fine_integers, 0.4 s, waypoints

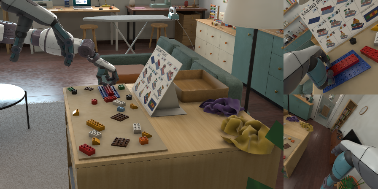R 631 -367 486, -1 0 -100, 100 0 -1, 119, tips 21 -14 152, 30 130 154, 6 130 155. L 690 714 39, -1 2 -100, -96 -30 0, 2, tips 24 -42 135, 27 -74 135, 8 -54 93. Base. Camera 909 -1314 736, -1 94 -35, 100 2 2
63117,-36660,48639,-22141,-22246,136,11900,2130,-1356,15192,2994,12957,15361,575,13026,15452,68958,71423,3949,-25209,18581,218,203,2385,-4171,13530,2661,-7421,13543,848,-5407,9324,0,0,0

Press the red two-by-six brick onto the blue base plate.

63190,-36681,48556,-22219,-22226,-11,11900,2124,-1353,15192,2996,12954,15362,572,13023,15453,71051,66462,6949,-26343,17002,231,2858,2405,-2376,13505,2493,-9081,13545,847,-5408,9336,4,33,3
